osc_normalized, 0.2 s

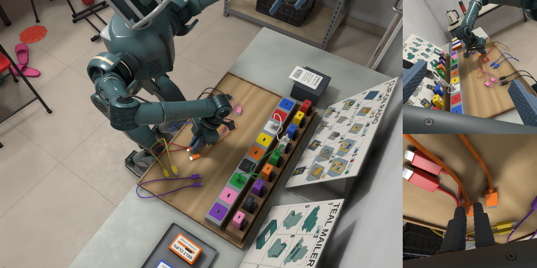R 420 -241 37, -27 -37 -89, 81 -58 0, 12. L 477 287 305, -7 -98 -19, -77 18 -61, 110. Base. Camera 774 -768 1081, -29 47 -84, 85 52 0

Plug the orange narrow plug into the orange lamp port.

[0.078, 0.015, 0.200, 0.137, -0.120, -0.113, 0.99, 0.000, 0.000, 0.000, 0.000, 0.000, 0.000, -1.00, 0.000, 0.000, 0.000]
